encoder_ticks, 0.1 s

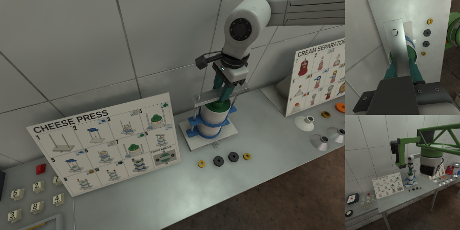R joints 61 96 -108 96 -86 72 -56, 789 -110 261, 1 0 -100, -100 1 -1, 36. Torso joints 608. Base. Camera 508 169 667, 52 -20 -83, -36 -93 0
2742,3136,824,3141,1068,2864,1410,36,608,0,0,2048

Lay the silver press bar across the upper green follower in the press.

2742,3132,821,3141,1063,2861,1412,0,608,0,0,2048
